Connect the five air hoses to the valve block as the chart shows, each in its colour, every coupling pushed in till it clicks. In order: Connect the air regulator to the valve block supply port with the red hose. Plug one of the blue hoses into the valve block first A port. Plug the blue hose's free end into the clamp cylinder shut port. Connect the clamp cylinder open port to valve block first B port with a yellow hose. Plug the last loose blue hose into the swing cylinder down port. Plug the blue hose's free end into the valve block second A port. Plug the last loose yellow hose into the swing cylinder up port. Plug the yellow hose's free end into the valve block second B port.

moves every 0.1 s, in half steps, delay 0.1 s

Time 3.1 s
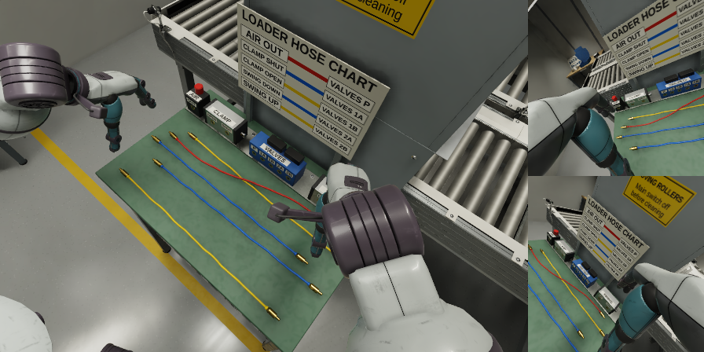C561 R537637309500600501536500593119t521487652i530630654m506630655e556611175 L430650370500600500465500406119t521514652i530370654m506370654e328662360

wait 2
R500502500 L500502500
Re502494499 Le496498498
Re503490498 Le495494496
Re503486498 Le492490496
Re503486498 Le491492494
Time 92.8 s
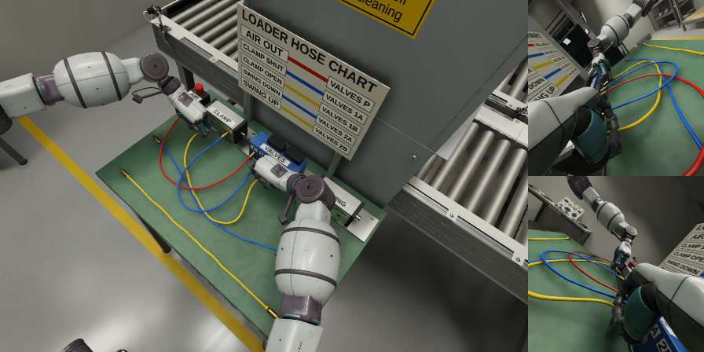C561 R509721374478591535438459567000t525548633i529563635m509556578e513677232 L457720418520598500418517555000t524450634i530436635m509444578e333656377

Rt500510495i501491495
Rt500509495
hold
Rm500500501
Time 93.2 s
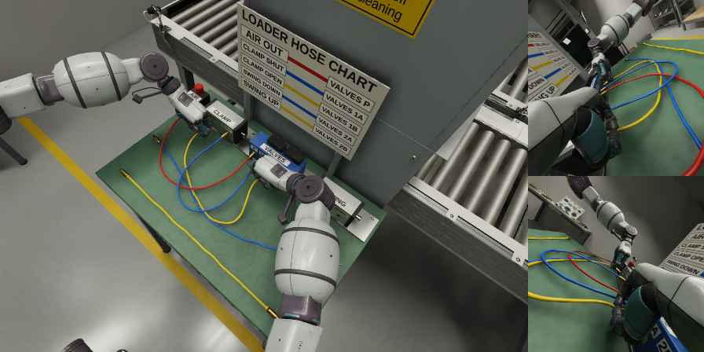C561 R509721374478591535438459567000t525547634i528564635m509556577e513678232 L457720418520598500418517554000t524450634i529436635m509444579e333656377

hold
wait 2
L500500503495494504500
L501502507491488508500
L504502507491488508500
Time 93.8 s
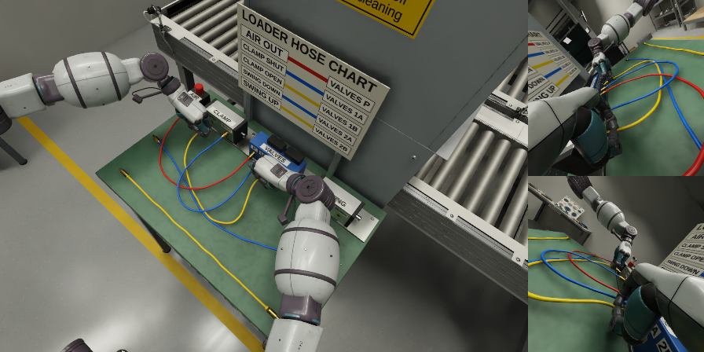C561 R509721374478591535438459567000t525547634i528564635m509556578e513678232 L457720418519598499417517553000t524450634i529436635m509444579e333656377

L505500506494492505500
hold
L500498500500498500500
hold
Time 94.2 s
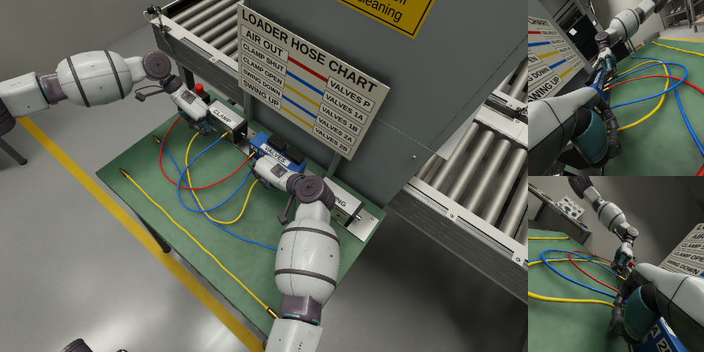C561 R509721374478591535438459567000t525547634i528564635m509556578e513678232 L457720419515599495413516547000t524450634i529436635m509444579e336656378

hold
hold
R501502507 L504500502
R500504513 L507500505
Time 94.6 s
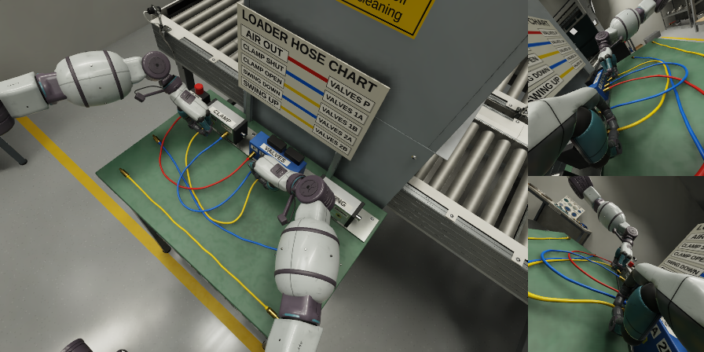C561 R509721374478591535438459567000t525547634i528564635m509556578e513678232 L457720419516599496413516546000t524450634i529436635m509444579e335656378

R500504513 L506500508
R504502507 L505500506
R505500506 L504500505501500502500
R504498505 L504500505
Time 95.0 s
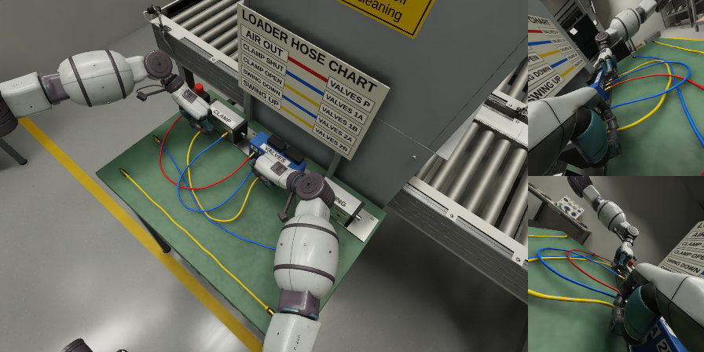C561 R509722376478591535438459567000t525547634i528564635m509556578e512677235 L458720420516599496413516546000t524450634i529436636m509444579e337656377

R504500505 L504498505
R505500506 L504500505t502489494i501509494
R505500506 L504500505t502487493i501511493
R506500508t501512494i502490494 Lt502486492i502513492
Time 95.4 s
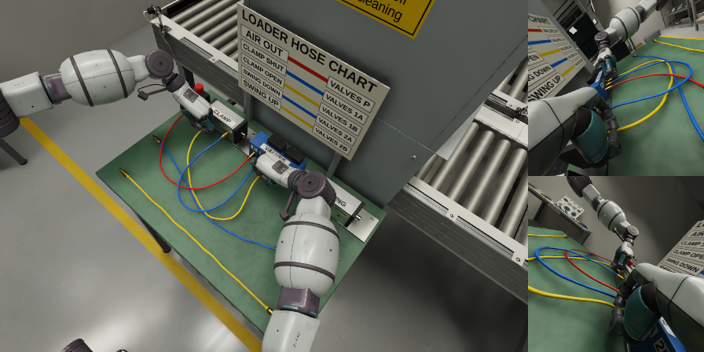C561 R510722377478591535438459567000t525547634i528563635m509556578e511677237 L459720421515599496413515546000t524451634i529436635m509444579e339656377

Rt501514493i503488493 Lt503484491i502514491
Rt501516491i503486491 Lt503482489i502516489
Rt501518490i503485490 Lt504480488i504517488
Rt502519489i504484489
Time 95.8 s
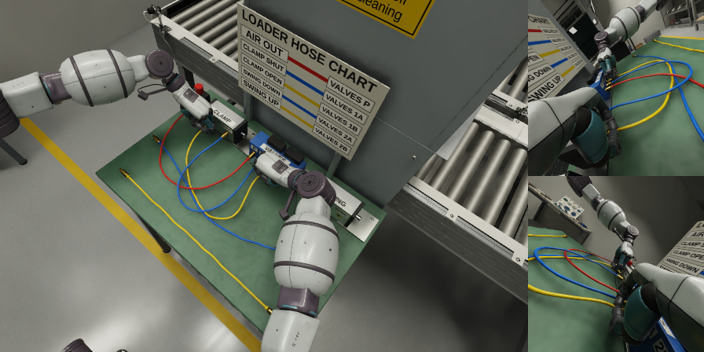C561 R510721377478591535438459567000t525547634i528563635m509556578e511677237 L459720421515599496413515546000t524450633i528436635m509444579e339656377

R507502505t502520488i504483488
R503502500 L506500508
R499502496t502520489 L513500512t504481489
R495504491 L517500514
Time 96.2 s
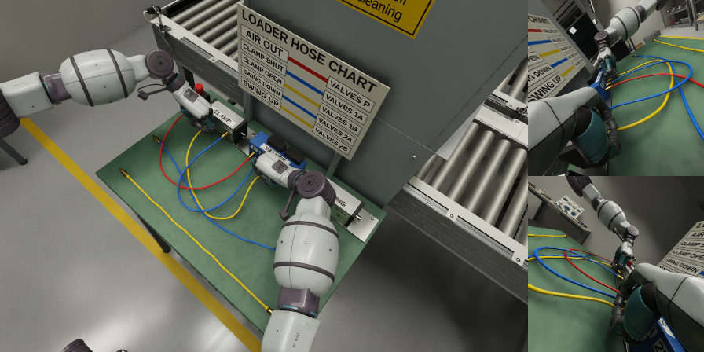C561 R510721377478591536438459567000t525547633i528563635m509556578e511677236 L459720421515599496413515546000t524450633i528436635m509444579e339656377

R492504488t501516491i503486491 L515498518
R492502491500498500500t501512494i502489494m500500499 L514498517
R496502495t501509495i502492495 L513498518
R500504500t500510495 L513500518
